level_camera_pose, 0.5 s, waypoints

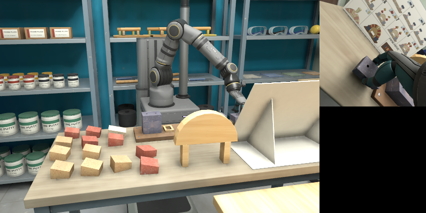R 359 378 1054, 0 100 0, 25 0 -97, 44, tips 13 11 105, 17 68 105, 3 68 105. Base. Camera 423, 0 30 95, 100 1 0
R590595513500600500525500403044t500500500i500500500m500500500 B500500500

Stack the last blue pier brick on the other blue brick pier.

R590588513500600500525500403029t502528493i500482497m500489498
